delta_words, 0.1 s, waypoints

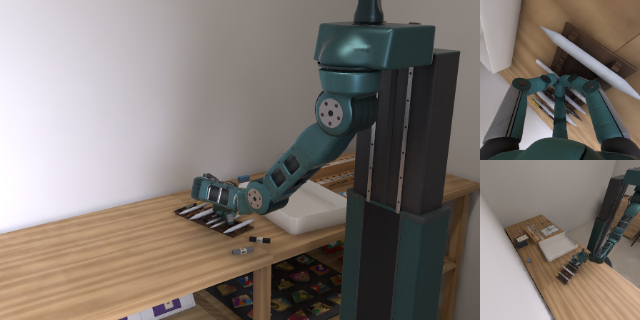R -35 716 1666, 9 82 56, -73 44 -53, 4, tips 0 -15 152, 7 4 152, -6 4 152. Base. Camera 747, 0 30 95, 100 0 0

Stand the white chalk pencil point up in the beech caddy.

R left 6 up 21 near 5 close 1t500499501i487493492m513493492
